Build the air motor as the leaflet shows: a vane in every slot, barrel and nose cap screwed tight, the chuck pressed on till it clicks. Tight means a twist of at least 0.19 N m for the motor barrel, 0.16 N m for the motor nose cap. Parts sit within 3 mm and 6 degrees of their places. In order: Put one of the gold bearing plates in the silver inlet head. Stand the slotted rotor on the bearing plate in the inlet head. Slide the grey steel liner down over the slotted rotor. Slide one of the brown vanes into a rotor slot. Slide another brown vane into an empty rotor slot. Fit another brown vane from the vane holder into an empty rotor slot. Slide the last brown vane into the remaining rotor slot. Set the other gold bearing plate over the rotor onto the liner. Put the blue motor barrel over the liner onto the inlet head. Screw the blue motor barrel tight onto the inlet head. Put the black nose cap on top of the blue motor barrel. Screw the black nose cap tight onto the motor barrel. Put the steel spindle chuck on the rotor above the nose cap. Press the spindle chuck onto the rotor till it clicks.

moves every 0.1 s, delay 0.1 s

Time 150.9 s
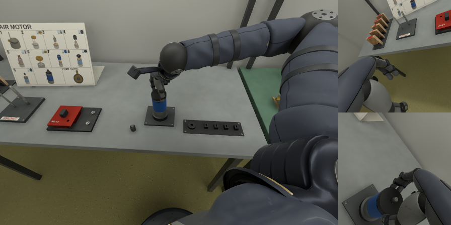C550 R490596356500600499483501599053t515512624i525579625m506580625r489543556l478542551e572532340 L358575258501600500552500414056t515489624i524418626m507418625r490459566l479461559e381546160 E469550

R501502499500560499500e442492512
R501502498500560499500e444485505
R501502498500560499500e446474497
R500502498499560498500e452476494
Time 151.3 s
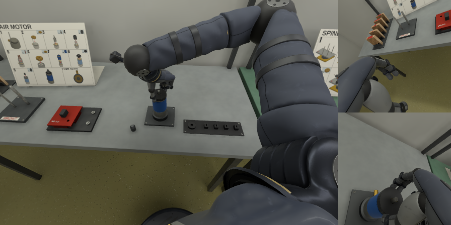C550 R491596356499600500566501575053t515511624i524579625m506579625r489543556l478542551e549525343 L358575258501600500552500414056t515489624i524418626m507418625r490459566l479461559e381547160 E469550

R500501498499556499500e463485494
R500501499499542499500e476491495
R500502499499529500500e482488493
R500502498499522500500e478475486
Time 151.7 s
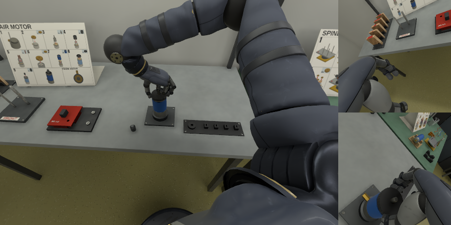C550 R491595356500600500599500514053t515511624i524579625m506579625r489543556l478542551e537519340 L358575258501600500552500414056t515489624i524418626m507418625r490459566l479461559e381547160 E469550

R500501499500513500500e482477487
hold
hold
hold
